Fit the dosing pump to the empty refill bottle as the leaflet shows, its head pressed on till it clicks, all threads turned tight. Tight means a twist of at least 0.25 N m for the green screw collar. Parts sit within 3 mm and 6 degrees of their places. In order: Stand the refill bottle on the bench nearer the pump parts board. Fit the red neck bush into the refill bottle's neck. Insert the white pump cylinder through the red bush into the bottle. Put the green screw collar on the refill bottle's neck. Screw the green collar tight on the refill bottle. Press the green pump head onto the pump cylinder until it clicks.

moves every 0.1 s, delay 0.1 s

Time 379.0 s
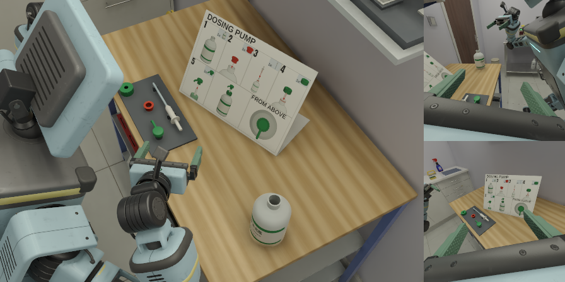C555 R478711395520537591598491482110e489753305 L408731484561511422423530444110e341792506

hold
R503503499
R508507497
R516514494
R524522490
R530530487500501500500
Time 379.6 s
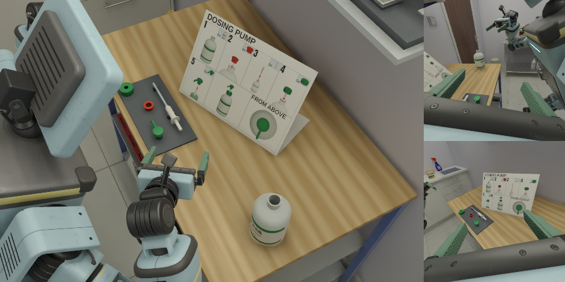C555 R485717393520537591598491482110e484761301 L408731484561511422423530444110e341792506

R535536484500502500500
R537540482501504500500e466544495
R537542480502507500500e463544499
R536544479502509501500e461540500
R535546479502511501500
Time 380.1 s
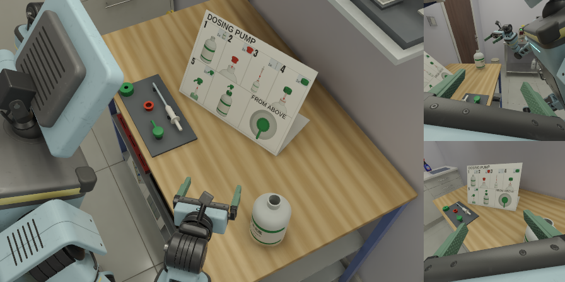C555 R504739382528534590596493473110e464784298 L408731484561511422423530444110e341792506

R533548479503514500500
R530550479505517500500
R527551482506519500500
R524551486506521500500e448532525
R522546494506521500500e457528533
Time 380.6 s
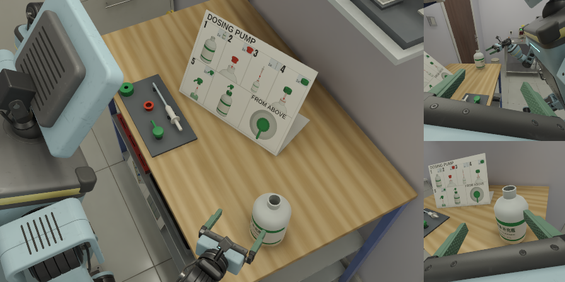C555 R521766372555526579582497443110e437803305 L408731483561511422423530444110e341792506

R522537505505519500500e470522538
R519523512503513499500
R515510513502507499500
R510504509501503500500
hold
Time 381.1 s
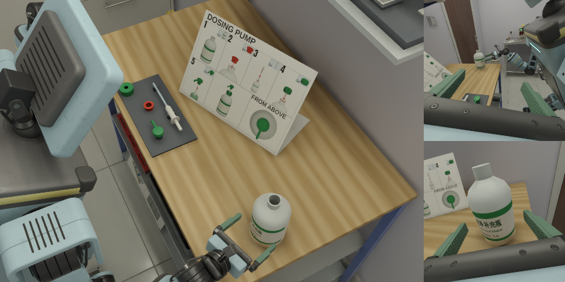C555 R530778376571521567569500427110e430810320 L408731484561511422423530444110e341792506

R500499501
hold
hold
R502500503
R505501507
R510502512
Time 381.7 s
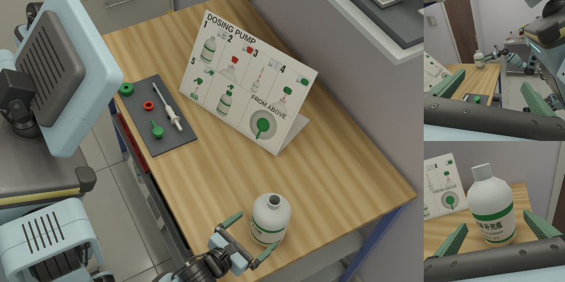C555 R531778377571521567569500427110e431810321 L408731484561511422423530444110e341792506

R514502516
R517502518
R518503518
R516503515
R512501511
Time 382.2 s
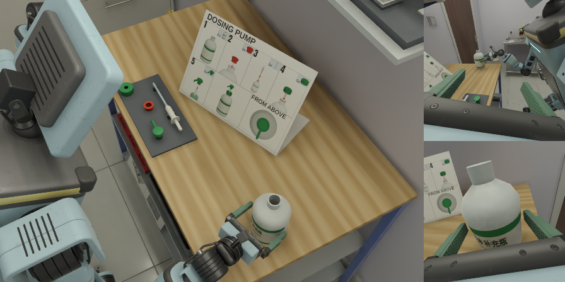C555 R539779386571521567569500427110e440810328 L408731484561511422423530444110e341792506

R507500507
hold
hold
R499500500500500500497
hold
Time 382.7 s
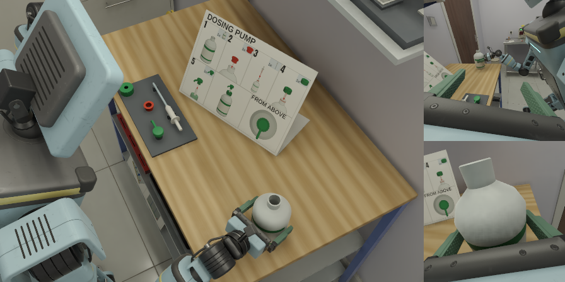C555 R542779388571521567569500427110e441809330 L408731484561511422423530444110e341792506

R500500500500500500497
hold
R500500500500500500497
hold
R500500500500500500497
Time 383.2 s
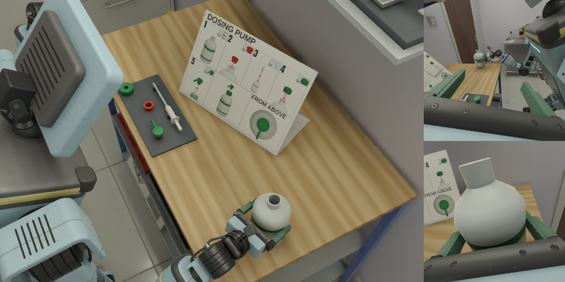C555 R542779388571521567569500427101e441809330 L408731484561511422423530444110e341792506

hold
R500500500500500500497
hold
hold
hold
R500492500 L506506502501499501500
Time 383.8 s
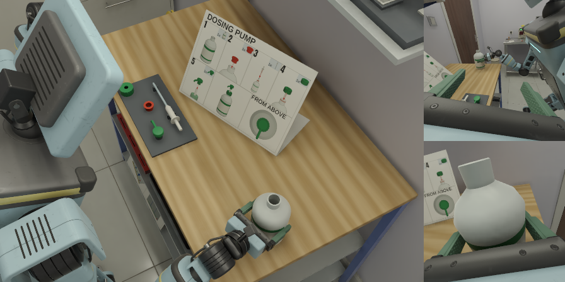C555 R542779388571521567569500427099e441809330 L408731484561511422423530444110e341792506

R499483501 L513513504501497503500
R495474506500498500500 L521522508502492507500
R487471515500496500500 L527532511504488511460
R475474529500493500500 L531540513505485514460
R464480541500490500500e503501519 L533544515505482517460
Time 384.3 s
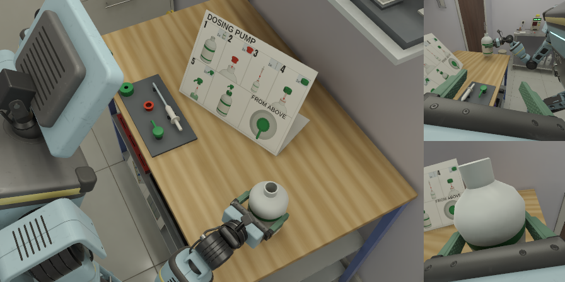C555 R535767395567521571573500432099e447808333 L420746488571525434429522433089e338792505

R459487546500489500500 L533546515504480518461
R458492548500489500500 L532546515503479518500
R458497548500489500500 L530546514502478518500e498495504
R457501548501489500500 L528546513502479517500e504498504
R457506548500489500500 L524543510501481515500e509501503
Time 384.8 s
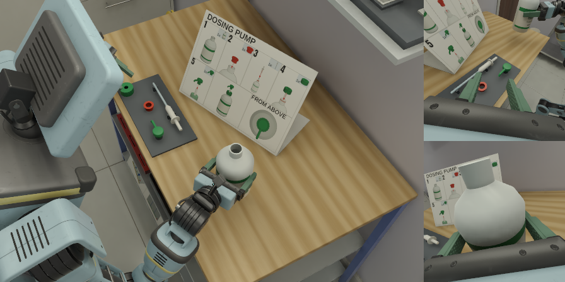C555 R512763422551521583585500448099e443809345 L438771495576554464455506411050e336789507

R458509546500489500500 L520539508500484512500
R461516542500490500500 L515529504500489508500
R466523537500491500500 L509519501500493505500
R478527523500493500500 L504510500
R491526509
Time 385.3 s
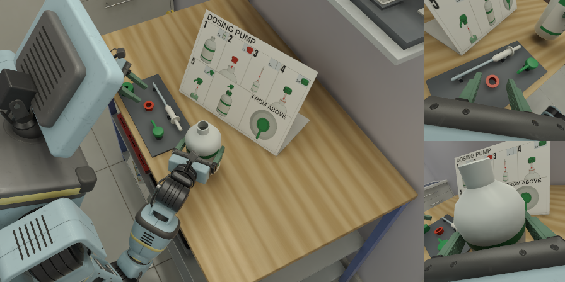C555 R494773443536521591593500463099e434812350 L445785497573564478471500404050e340791506

R498522501
R500515499
R500508499
hold
hold
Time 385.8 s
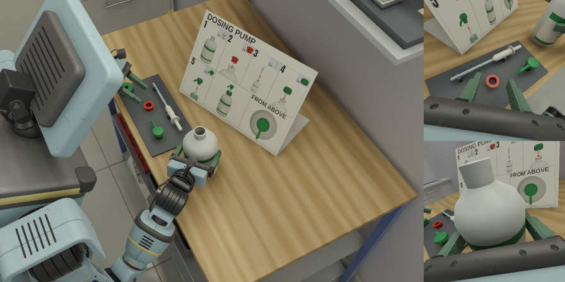C555 R493779443536520591593500464099e431813346 L445785497573564478471500404050e340791506

R500503500 L503505499
R500502500499499500511 L506512498
L508519497
R501500500500500500500 L510522497
L509520497500500501500
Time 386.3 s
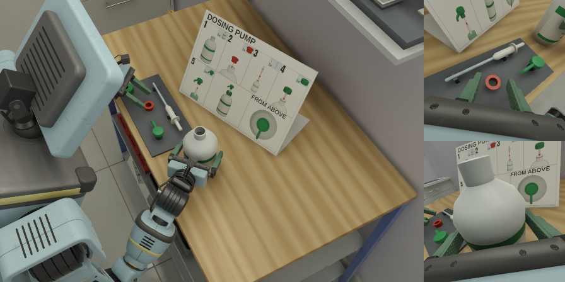C555 R493780443535521591593500464110e431813346 L448792496573564478471500404050e340794503

L506514498
L503507499500500500500
hold
hold
hold
L500500500500500500460
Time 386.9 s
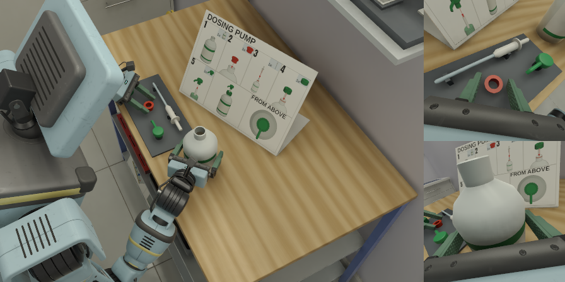C555 R493780443535521591593500464110e431812346 L450796495573565478471500404050e341795502

L500500500500500500460
L500500500500500500460
L500500500500500500467
hold
hold
L500495500
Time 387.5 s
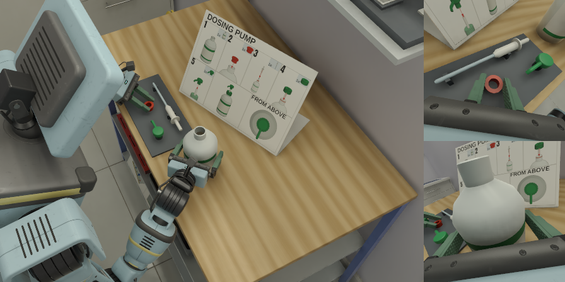C555 R493780443535521591593500464110e431812346 L450796495573565478471500404033e341795502

L500486500
L502474498
L504462493500502502500
L509454484501503504500e541486522
R500500500 L516452474501504504500e557484520
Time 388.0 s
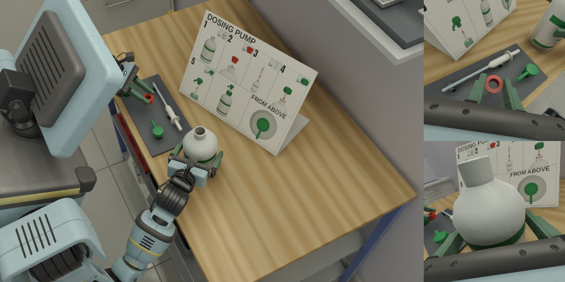C555 R493780443535521591593500464110e431812346 L452780492571567477469500405033e352790510

L521455466501506505500e567480516
L524459462502506506500e573476510
L527461459503506506500e576472501
L529464455503507506500e569461501
Re498500503 L532467453502507506500e558446506
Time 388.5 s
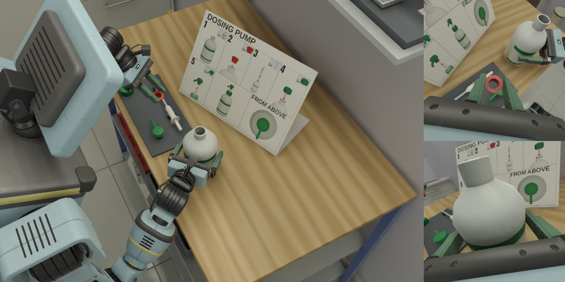C555 R493780443535521591593500464110e431812346 L465758470559576473458500409033e391775514

L533470454502507506500e552442502
L533474456502507505500e548446493
L533479458502506504500e544459482
L529488466502504503500
L522496477501502501500
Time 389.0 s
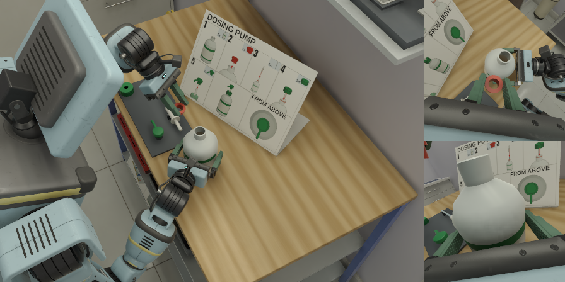C555 R493780443535521591593500464110e430813347 L482746447548583471448500415033e417750508

L513501488500501500500
L505501496
hold
hold
L504501496
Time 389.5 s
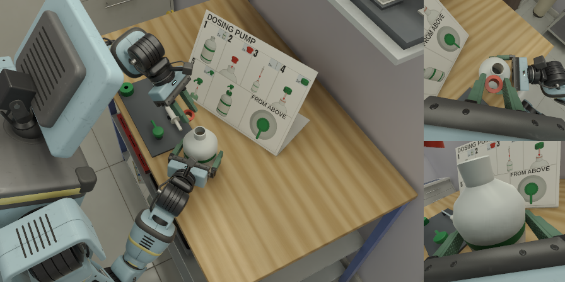C555 R493780443535521591593500464110e430813347 L486746444548583471447500415033e420749505

L509503492
L514504488500500501500
L516505486
L514506488501500501500
L510507492
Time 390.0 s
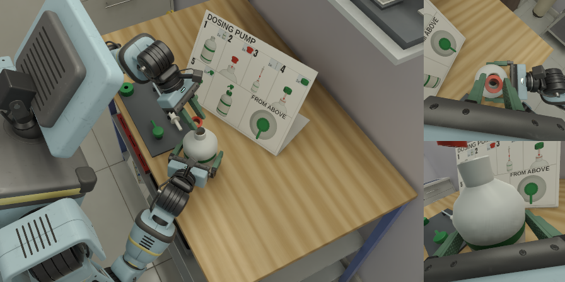C555 R493780443535521591593500464110e430813347 L493749438546584471447500415033e424748499

L505506496
L501505499
L500504500
L501504500
L502504499
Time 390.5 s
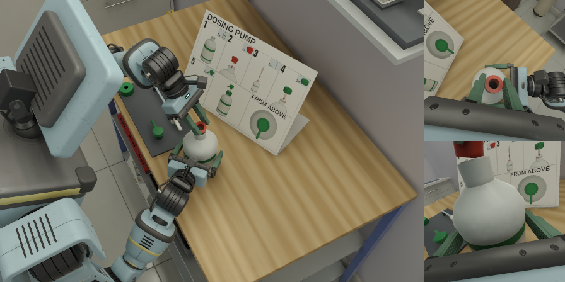C555 R493780443535521591593500464110e430813347 L494751436546584471447500415033e425749498

L502503499
L501501499498500497500
L500501500497500494500
L499500502495500491500
L498500501493500489500
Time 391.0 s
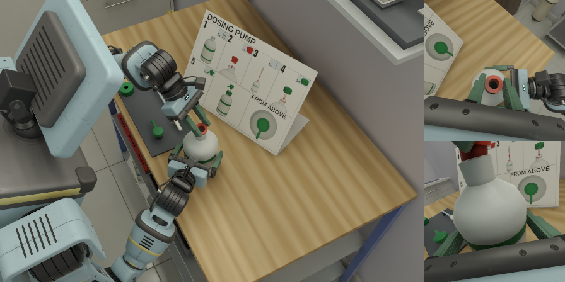C555 R493780443535521591593500464110e430813347 L494752436553578468447500415033e422754500

L498500501492500488500
L498500502493500488500
L498500501496500493500
hold
hold
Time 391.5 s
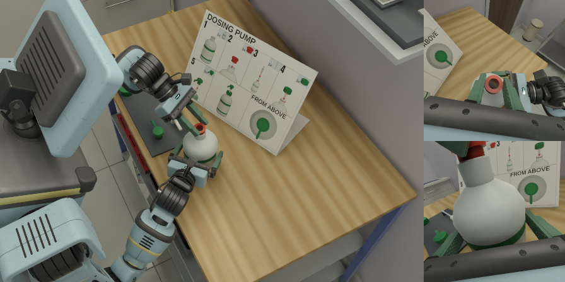C555 R493780443535521591593500464110e430813347 L493752437564566460448500415033e415762504

hold
hold
L500502500
L500503500500500499515
hold
hold
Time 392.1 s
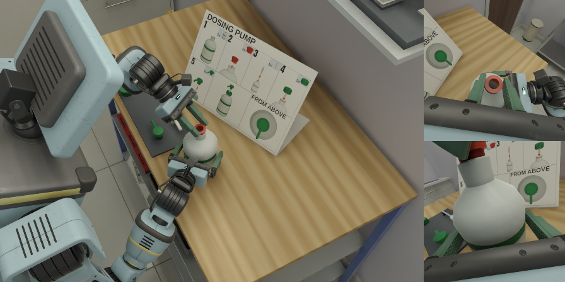C555 R493780443535521591593500464110e430813347 L493753437565565461448500415044e415762504

hold
hold
hold
L496492503
L491486507502501501500
L484490517511502501500
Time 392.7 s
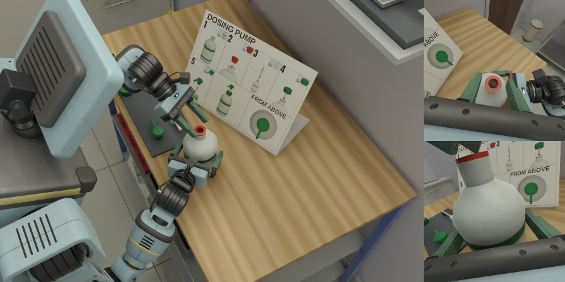C555 R493780443535521591593500464110e430813347 L491750438564566461447501415048e415760505

L478500528521503501486
L475518538530505503500
L474536544535508507500
L475547545533510512500
L477550542530510515500
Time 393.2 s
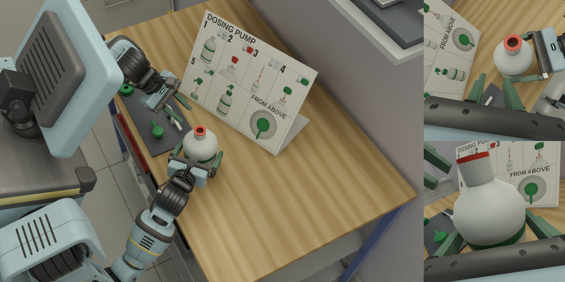C555 R493780443535521591593500464110e430813347 L479763459554584495435538434034e406752516

L481550537525510516500
L485546530519510516500
L491536520512507512500
L497525511506504507500
L500513504502502504500
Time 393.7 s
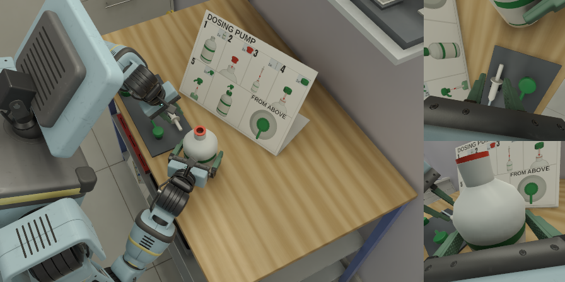C555 R493780443535521591593500464110e430813347 L472785473534592516418538458034e402753519

hold
hold
hold
L501505500
L502512500
L503520501
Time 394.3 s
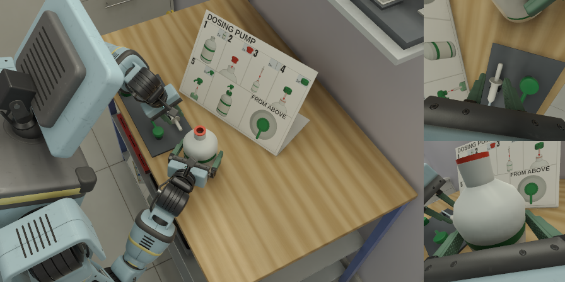C555 R493780443535521591593500464110e430813347 L472787473533593516417537458034e402755519

L504524502501500499500
L503521501
L502514501
L502507501
hold
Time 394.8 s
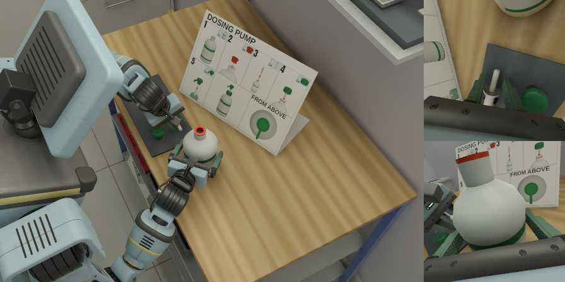C555 R493780443535521591593500464110e430813347 L474797474534592517417538459034e400759518

L500500500
hold
L500500500500500500466
hold
hold
hold
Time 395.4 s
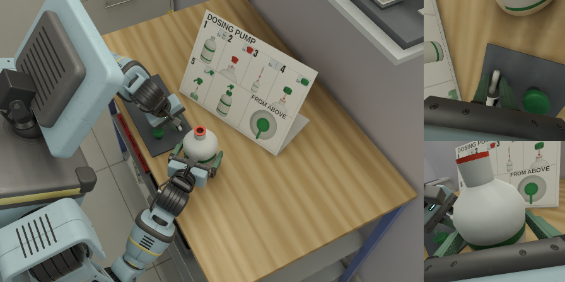C555 R493780443535521591593500464110e430813347 L474798474534592517417538459010e400759518

L500499500
L500492500
L500481499499500499500
L500467497498499496500
L499456496497498493500
